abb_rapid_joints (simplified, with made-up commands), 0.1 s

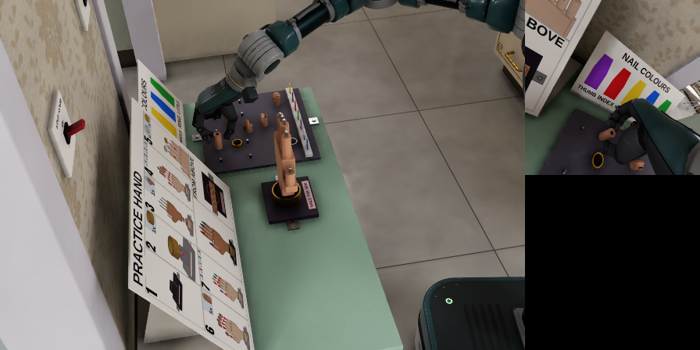R joints 89 35 -99 77 62 -55 53, 708 -137 36, 0 0 -100, 100 0 0, 22, tips 15 28 124, 24 66 125, 6 65 125, -10 40 66, -22 39 59. Torso joints 596. Base. Camera 527 902 905, 6 -72 -69, -100 -3 -6
MoveAbsJ [89.3,35.0,-98.6,76.7,62.0,-55.3,52.8], v10, fine, tool0;
g_MoveTo 22.5;
Set_thumb [14.9,28.2,123.8];
Set_index [24.1,66.0,125.4];
Set_middle [5.8,65.3,124.9];
Set_ring [-9.6,39.9,65.7];
Set_little [-21.5,39.4,59.5];
Set_torso [596.2];
Set_base [0.0,0.0,0.0];

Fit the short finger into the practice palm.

g_MoveTo 15.1;
Set_thumb [14.9,31.7,124.4];
Set_index [24.1,60.8,125.4];
Set_middle [6.4,60.7,125.5];
Set_ring [-9.6,39.9,65.8];
Set_little [-21.4,39.6,59.3];
Set_base [0.1,0.1,0.0];
